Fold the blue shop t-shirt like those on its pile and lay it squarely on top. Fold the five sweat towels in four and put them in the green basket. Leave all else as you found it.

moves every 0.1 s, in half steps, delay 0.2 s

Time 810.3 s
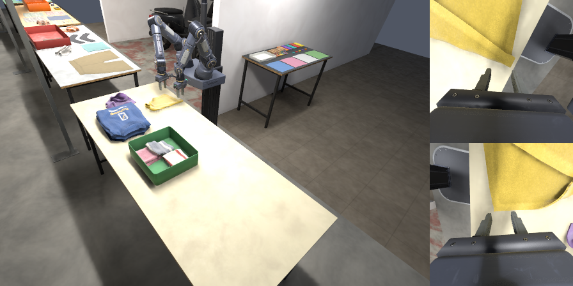C540 R406742713501600500443500418042e391623760 L446741685499600500555500584045e477610682

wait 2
R502504501499500502500 L499504504497502500500
R503510502498500503500 L498510509497504500500
R506516505498500503500 L496518515496506502500
R506520505495500503500 L495522516495506503500
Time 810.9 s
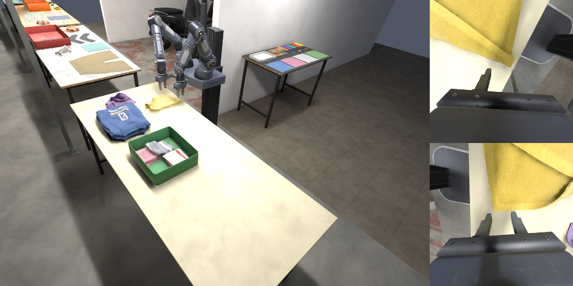C540 R406742713500600500442500418042e391623760 L446741684499600500555500584045e476610682

R509524505495500503500 L494526518495508503500
R509524505495500503500 L494526518495510503500
R509522505 L495524516496508505500
R506516505496500502500 L496518512498506503500
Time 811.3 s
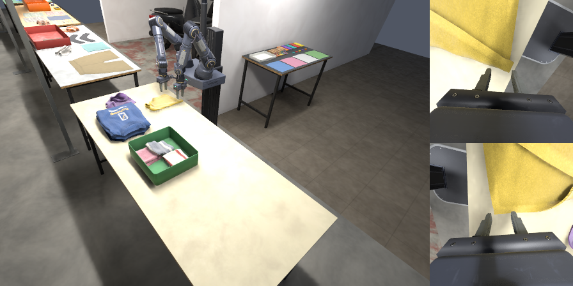C540 R407747713498600497442496418042e394623757 L445746687498600497559504581045e466611686

R505510504 L497510508497504500500
hold
L502500501
hold
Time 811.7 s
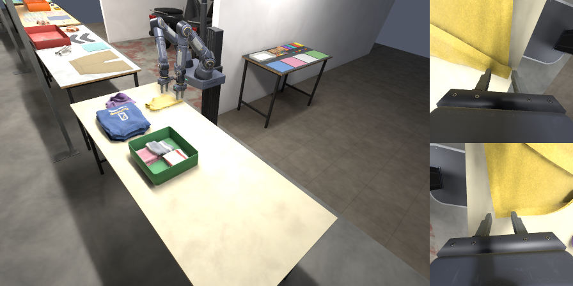C540 R408750714496600494443493418042e397624754 L444750690496600495563507578045e454614695

hold
hold
R500502503 L500502503
R500508503 L502508504
R500512503 L502512504
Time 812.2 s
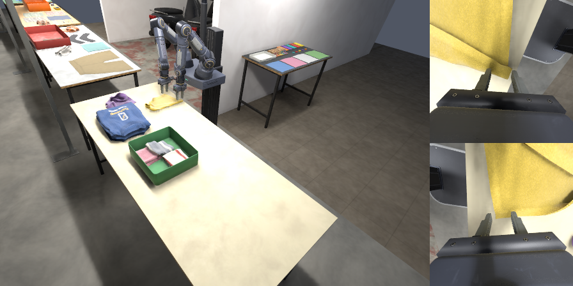C540 R408751714496600494443493418042e397624754 L444750690496600495563507577045e453614696

R500512503 L503514502
R502514501 L502514501
R502516501 L502514501
R502516501 L502516501500500500497
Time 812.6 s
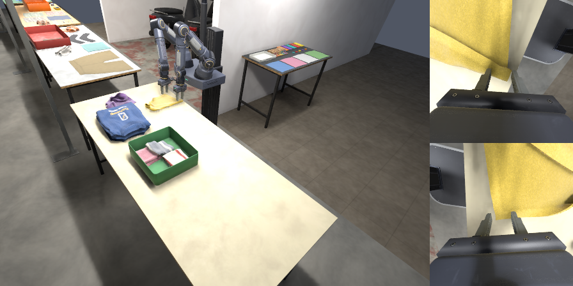C540 R408753714496600494442493418042e397625752 L444752690496600495563507577045e449616699

R500514500 L500516500500500500509
R500514500 L500514500
R502512501 L502510501
L500506503
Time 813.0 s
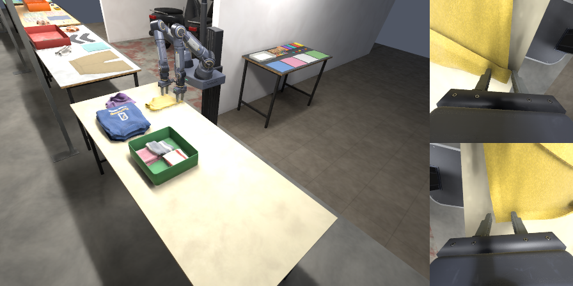C540 R408756714496600494443493418042e397628750 L444756690496600495563507578043e443620701

hold
hold
L502504501
hold
hold
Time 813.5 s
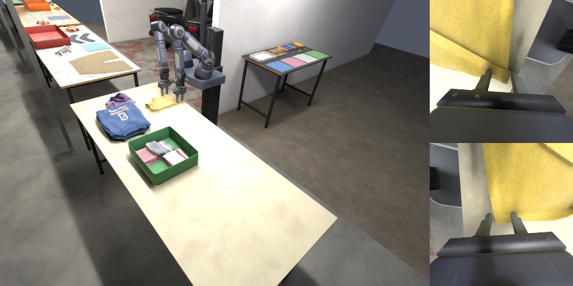C540 R408758714496600494443493418042e398628749 L444757690496600494563507578044e441621703

R502502501500500500497 L502504501500500500496
hold
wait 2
R500502503500500500496 L502504501500500500495
hold
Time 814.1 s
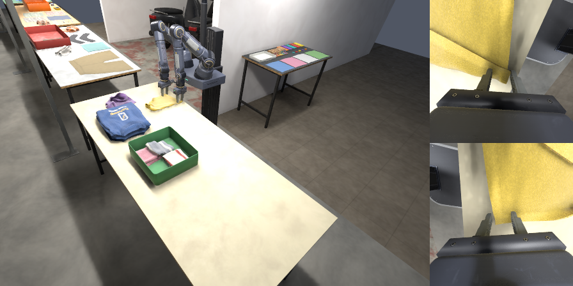C540 R408758714496600494442493419039e398628749 L444757690496600494563507578040e441621703

hold
hold
R502502504502500501497 L503504502500500500496
R502502504502500501497
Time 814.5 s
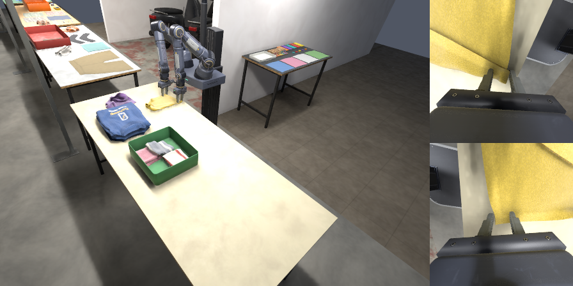C540 R408758714496600494442493419035e398628749 L444757690495600494563507578036e441621703

hold
hold
R503502502501500498495 L503504502501500498496
hold
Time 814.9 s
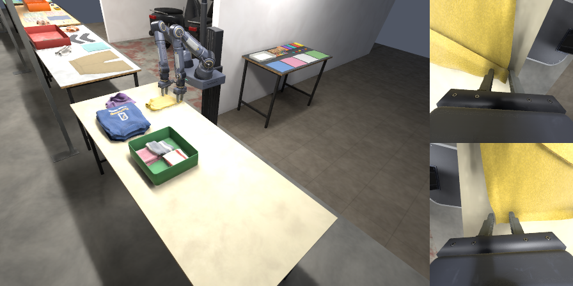C540 R408758714495600494443493419033e399628748 L444757690495600494563508578033e440621704

hold
hold
R502502504500500500496 L503504502500502500495
hold
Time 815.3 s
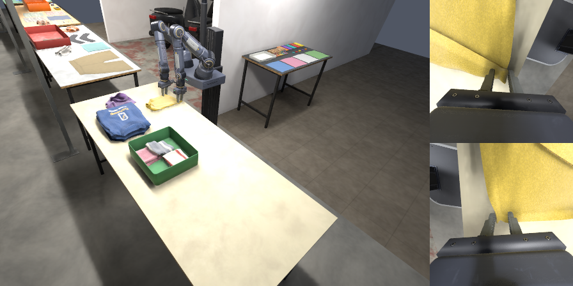C540 R408758714496600494442493419028e398628748 L444757690495600494562508578030e441621703

L503504502501500498500
hold
R502504504501500498496 L503504502501500498495
hold
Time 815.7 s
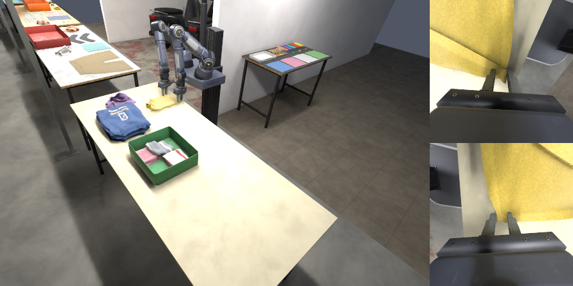C540 R408758714496600494442492419025e399628748 L444757690495600494563508577026e441621704

hold
hold
R502502504502500501496 L503504502500500500495
hold
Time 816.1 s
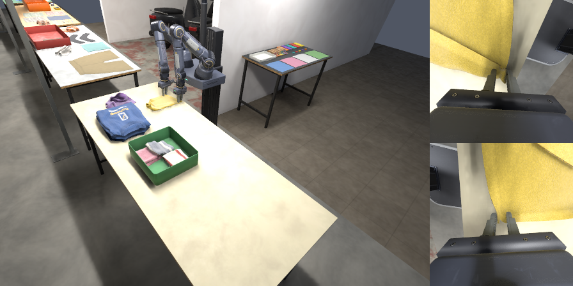C540 R408758714496600494442493419021e398628749 L444757689495600494563507577022e441621703

R502504504
hold
R502504504501500498496 L503504502501500498495
hold
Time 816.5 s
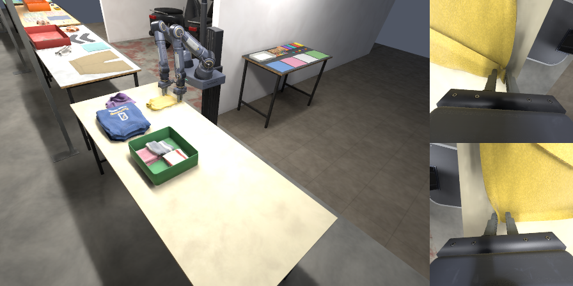C540 R408758714495600494443492419018e399628748 L444757689494600494563508577019e440621704

hold
hold
R502504504500500500495 L505504504501500498493
hold
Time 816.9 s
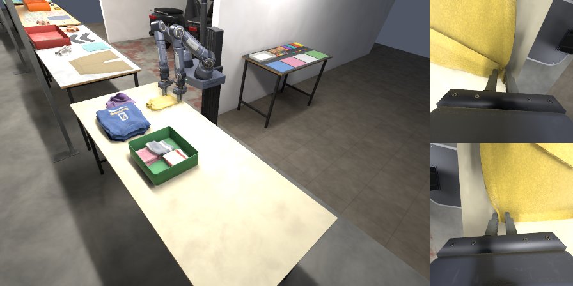C540 R408758714496600494443493418015e398628748 L444757689495600494563508578017e441621703

hold
hold
R501504506503500500497
R501504506503500500497 L503504502501500498490
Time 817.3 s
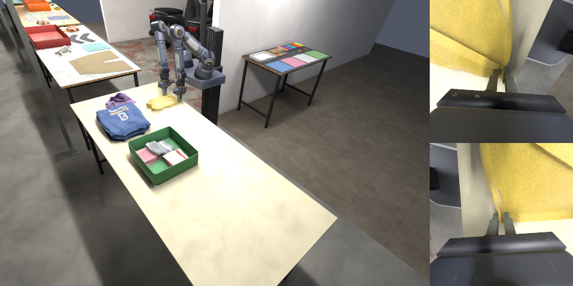C540 R408758714496600493443492419011e399628748 L444757689495600495563508578014e441621703

hold
L503506502500500500497
R502504504501500498497
hold
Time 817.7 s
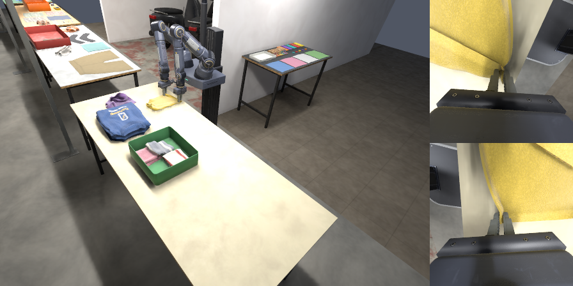C540 R408757714496600494443493418008e398628748 L444757689495600495563507578011e442621702

hold
hold
L503506502501502498494
R502504504500500500490 L503506502501502498494
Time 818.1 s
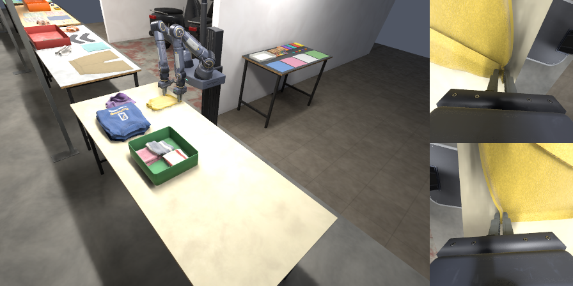C540 R408757714496600494443493418005e398628749 L444757690495600494562508578012e441621704

hold
hold
hold
hold
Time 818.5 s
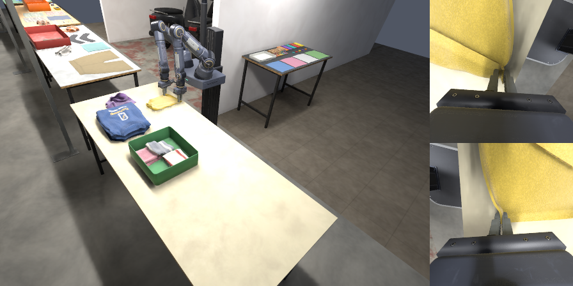C540 R408757714496600494443493418004e398628749 L444757690495600494563508577011e441621703

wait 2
R502496504 L502498501
R499486504502502501500 L502488501
R498470503500504500500 L498470499500502500500
R497452500499504502500 L495454496499504502500
R496440499498506503500 L489440491
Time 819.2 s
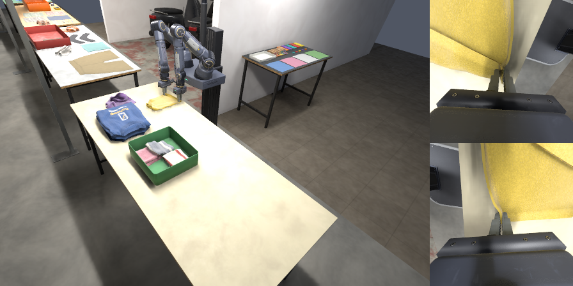C540 R408756714496600494442493419004e398627749 L443756689495600495563507577009e443619701

R494434495499506502500 L486432486496504502500
R491434495499506502500 L484430482496504502500
R487432494497508500500 L482430484499506502500
R488434493496508502500 L482432484499506502500
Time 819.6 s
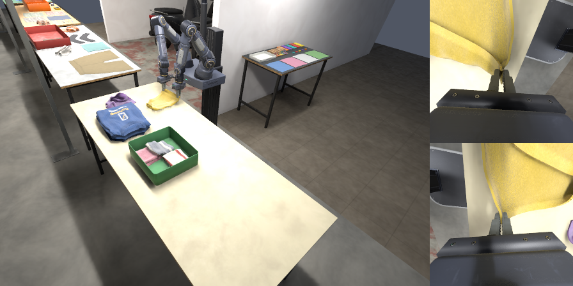C540 R407746714494600493439491421004e398620757 L442746688494600494564508576009e465610689

R486432489498506503500 L479434481498506503500
R484434488498506503500 L475434480498504503500
R483436486499506502500 L475436477498504503500
R480438484499506502500 L473438476496506502500
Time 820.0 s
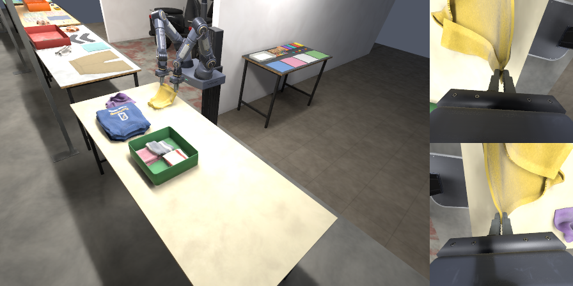C540 R404730711492599491435488425003e397613767 L437729683492599492568511573009e483604687

R476438481498506503500 L471440475
R476438481498506503500 L470440474498504503500
R476438479498506503500 L468440472498506503500
R475438477498506503500 L468440472498506503500
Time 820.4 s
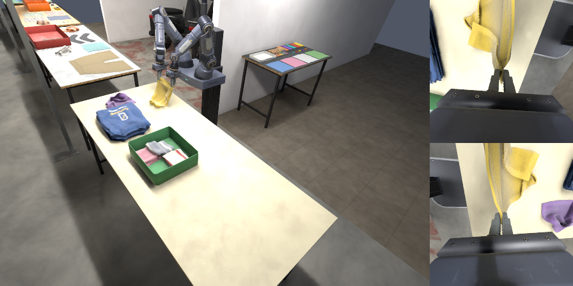C540 R400717707491599490432487428003e398609774 L431716678490599491570513570009e492602689

R472442478499506502500 L468442470498504503500
R472444478497506500500 L468444470496504502500
R471442475496506502500 L465444470496504502500
R470442474496506505500 L462444470498504503500
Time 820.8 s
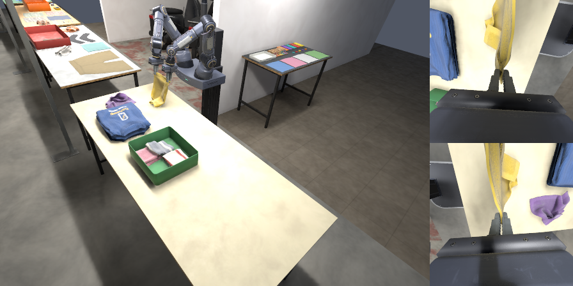C540 R394704702489599490430485431003e398607777 L425703671488599490572516568009e495601691

R470446474 L464448469498504503500
R467448474498504503500 L463448466498504503500
R466450473498504503500 L462450467498504503500
R464450471496504505500 L460450466498502503500
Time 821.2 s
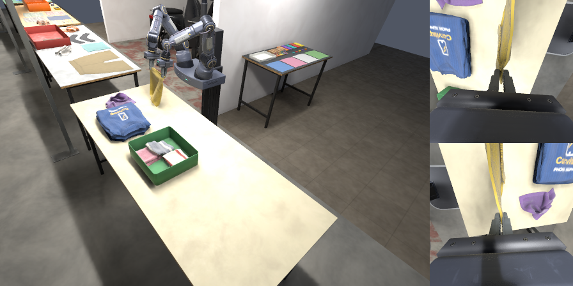C540 R388692696487598488428482433003e398607777 L417691664486598488573518565009e494601690

R462450467496504505500 L459450465496502502500
R460454466498504503500 L457452464495504503500
R460456466498504503500 L456456465
R462460470498504503500 L459460468498502503500
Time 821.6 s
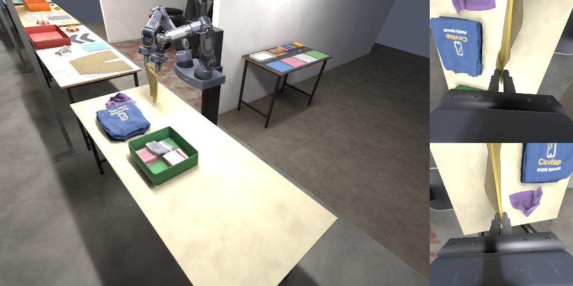C540 R380681689484598486426479436003e398609774 L408681656484598487574521564009e490603688

R469466475498504503500 L467466471498502503500
R478476483 L478476480498502503500
R487486490499502502500 L486484489
R494492495 L491492495
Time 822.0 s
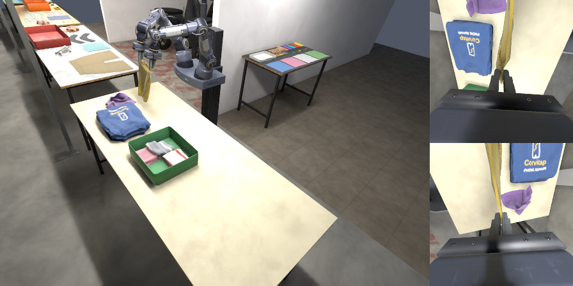C540 R373674683482597486425477438003e397612768 L400674649482597486575523562009e483606685

R499496502499500502500 L497496500
hold
hold
hold
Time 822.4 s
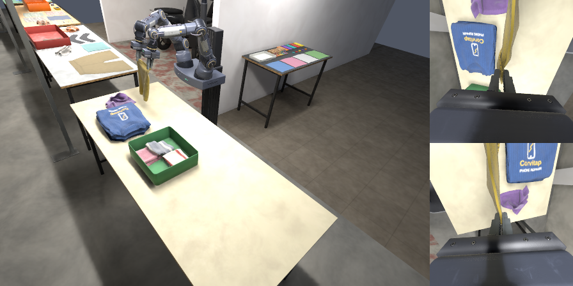C540 R370671681481597485425476439003e397613766 L397671647481597485575524561009e481607684

hold
hold
hold
hold
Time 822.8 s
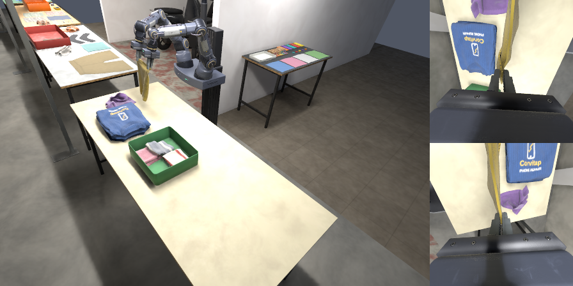C540 R370671681481597485425476439003e397613767 L397671647481597485575524561009e481607684

hold
hold
hold
hold
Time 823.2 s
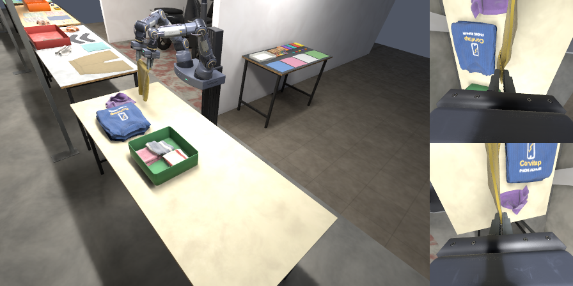C540 R370671681481597485425476439003e397613767 L397671647481597485575524561009e481607684

hold
hold
hold
hold
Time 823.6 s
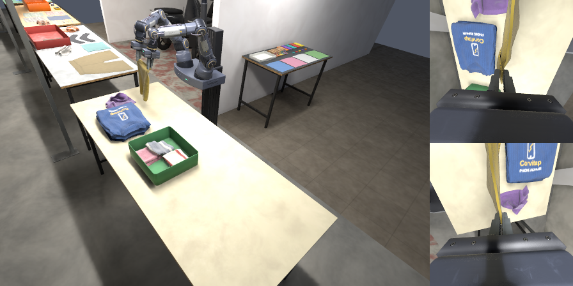C540 R370671681481597485425476439003e397613767 L397671647481597485575524561009e481607684

hold
hold
hold
hold
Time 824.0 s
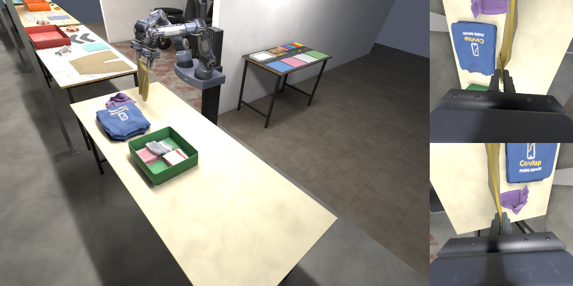C540 R370671681481597485425476439003e397613767 L397671647481597485575524561009e481607684

hold
hold
hold
hold
